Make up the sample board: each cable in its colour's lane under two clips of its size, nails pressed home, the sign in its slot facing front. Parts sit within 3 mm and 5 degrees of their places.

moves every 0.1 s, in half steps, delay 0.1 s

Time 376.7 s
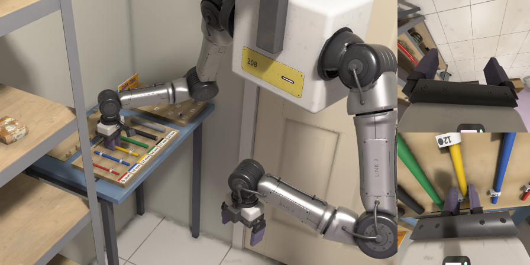C535 R426769619499600500452500412021e505712636 L531743492500600500566500425094e604706455

hold
hold
hold
hold
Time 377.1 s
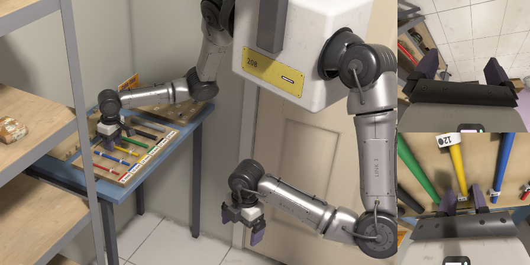C535 R426769619499600500452500412035e505711636 L531743492500600500566500425094e604706455

R503494501
R503482501
R511472510500500500503
R525468523
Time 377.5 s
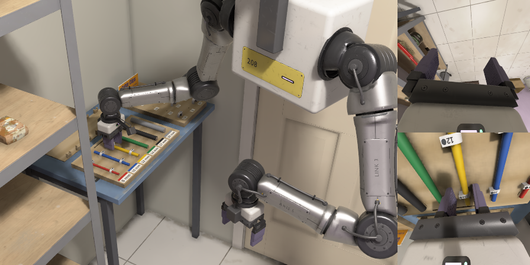C535 R426766619499600500452500412035e506711637 L531743492500600500566500425094e604706455

R547474544e547482540
R569486562
R579496572
R583500574
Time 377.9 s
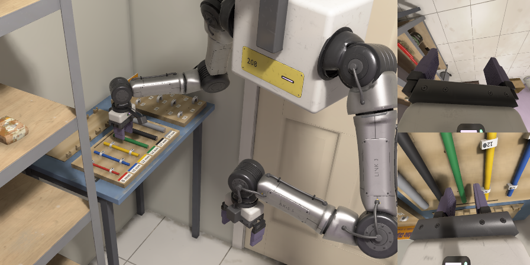C535 R437761629499600500452500412038e515708644 L531743492500600500566500425094e604705455

R583500574
R583502574
R583502574
R581500575
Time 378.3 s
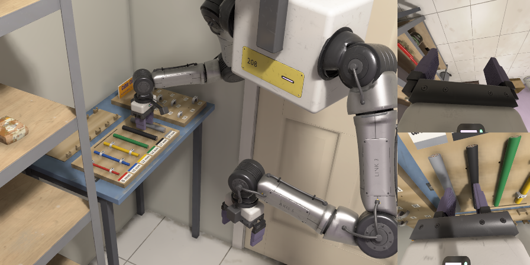C535 R455762645499600500452499412038e533701651 L531743492500600500566500425094e604705455

R582500577
R582500577
R579502572
R574504566501500497500
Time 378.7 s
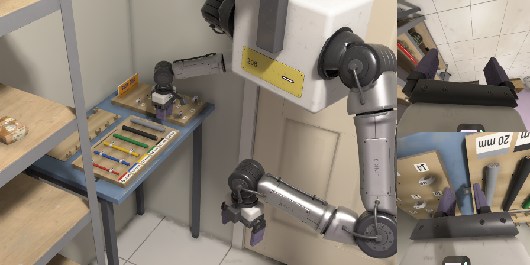C535 R473762661499600500452499412038e549693656 L531743492500600500566500425094e604705455

R559510553
R539520535
R520528518
R508530505
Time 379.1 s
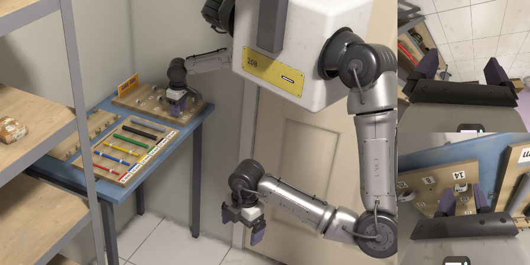C535 R484765671500600500452500412038e557687657 L532743492500600500566500425094e604705455

R500522500
R499512498
hold
hold
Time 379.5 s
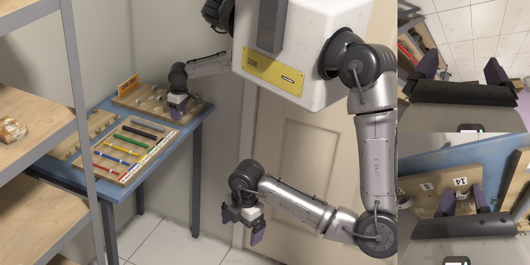C535 R484769672500600500452500412038e557688656 L531743492500600500566500425094e604705455

hold
R500498500500500500462
hold
hold
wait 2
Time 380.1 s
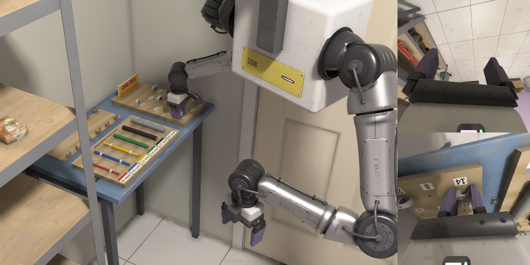C535 R484768672500600500452500412024e557688656 L531743492500600500566500425094e604705455

hold
R500490500
R500472500
R494462494
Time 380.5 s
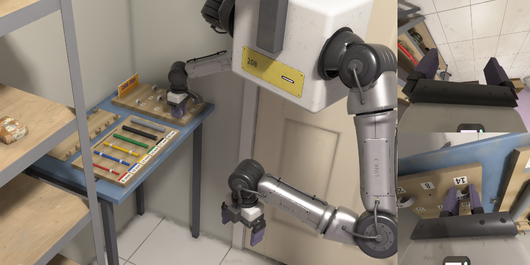C535 R484767671500600500452500412023e557688656 L531743492500600500566500425094e604705455

R486466480
R469478455
R452488431
R439494413
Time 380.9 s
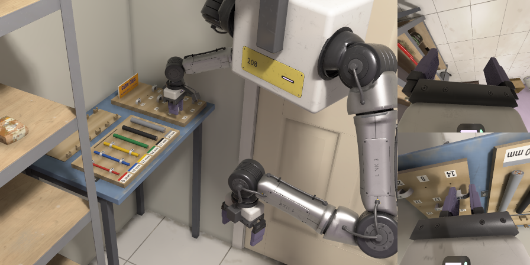C535 R480761665500600500452500412023e557687657 L532743492500600500566500425094e604705455

R435498409
R434500407
R434500407
R436500408
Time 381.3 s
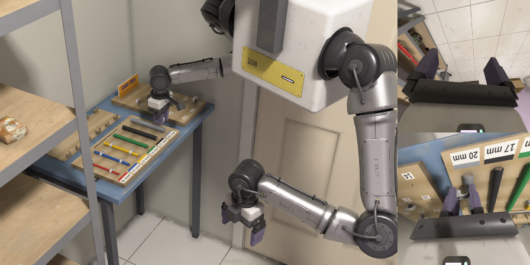C535 R466760646500600500452500412023e547696653 L531743492500600500566500425094e604705455

R436500408
R441504416
R450510430
R468518454
